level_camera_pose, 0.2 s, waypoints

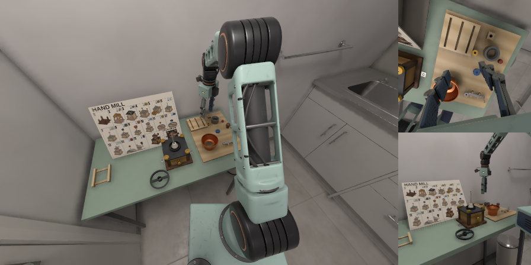R 46 519 594, -1 100 0, 60 0 80, 69. Base. Camera 689, 0 77 64, 100 0 0
R512630399499600500560500580069 B500500500

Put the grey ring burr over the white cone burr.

R524646413500600501532499595068
